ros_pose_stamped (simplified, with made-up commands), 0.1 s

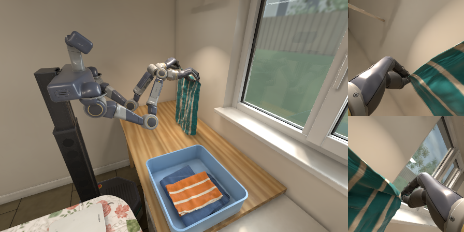R 709 -157 1261, 74 -22 -63, 61 -18 78, 0, tips 12 38 124, 20 50 126, 5 52 126, -13 47 121, -28 49 109. L 713 124 1295, 80 34 -50, -51 -4 -86, 0, tips 15 -43 124, 22 -53 126, 5 -46 124, -12 -47 122, -27 -49 109. Base. Camera 133 -1053 1542, 37 81 -46, 91 -42 0
right_pose: {position: {x: 0.7089, y: -0.1573, z: 1.2611}, orientation: {x: 0.723, y: 0.541, z: 0.258, w: 0.343}}
right_gripper: {position: 0.0000}
right_thumb: {thumb_x: 0.0123, thumb_y: 0.0380, thumb_z: 0.1239}
right_index: {index_x: 0.0203, index_y: 0.0504, index_z: 0.1256}
right_middle: {middle_x: 0.0046, middle_y: 0.0518, middle_z: 0.1257}
right_ring: {ring_x: -0.0127, ring_y: 0.0469, ring_z: 0.1214}
right_little: {little_x: -0.0275, little_y: 0.0489, little_z: 0.1094}
left_pose: {position: {x: 0.7126, y: 0.1244, z: 1.2950}, orientation: {x: -0.679, y: 0.535, z: -0.242, w: 0.440}}
left_gripper: {position: 0.0000}
left_thumb: {thumb_x: 0.0147, thumb_y: -0.0433, thumb_z: 0.1242}
left_index: {index_x: 0.0216, index_y: -0.0526, index_z: 0.1263}
left_middle: {middle_x: 0.0054, middle_y: -0.0461, middle_z: 0.1238}
left_ring: {ring_x: -0.0124, ring_y: -0.0466, ring_z: 0.1217}
left_little: {little_x: -0.0273, little_y: -0.0488, little_z: 0.1093}
base: {forward: 0.0000, left: 0.0000, turn_left: 0.000}

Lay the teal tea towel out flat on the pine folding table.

right_pose: {position: {x: 0.7382, y: -0.1565, z: 1.2760}, orientation: {x: 0.716, y: 0.535, z: 0.270, w: 0.359}}
right_thumb: {thumb_x: 0.0190, thumb_y: 0.0668, thumb_z: 0.1110}
right_index: {index_x: 0.0193, index_y: 0.0315, index_z: 0.1167}
right_middle: {middle_x: 0.0051, middle_y: 0.0431, middle_z: 0.1211}
right_ring: {ring_x: -0.0127, ring_y: 0.0474, ring_z: 0.1214}
right_little: {little_x: -0.0280, little_y: 0.0494, little_z: 0.1093}
left_pose: {position: {x: 0.7410, y: 0.1256, z: 1.3119}, orientation: {x: -0.669, y: 0.528, z: -0.259, w: 0.454}}
left_thumb: {thumb_x: 0.0189, thumb_y: -0.0723, thumb_z: 0.1097}
left_index: {index_x: 0.0194, index_y: -0.0321, index_z: 0.1172}
left_middle: {middle_x: 0.0048, middle_y: -0.0397, middle_z: 0.1209}
left_little: {little_x: -0.0270, little_y: -0.0494, little_z: 0.1093}
base: {forward: 0.0000, left: -0.0001, turn_left: 0.000}
